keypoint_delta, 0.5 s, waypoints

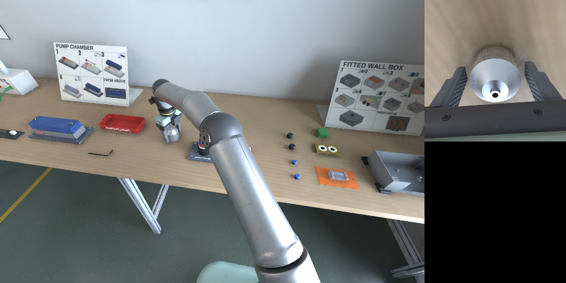R -182 570 605, 0 100 0, 52 0 85, 74. Base. Head 10 46. Camera 594, 0 72 70, 100 0 0

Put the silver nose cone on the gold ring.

R500500500515500524485500476 B500500500
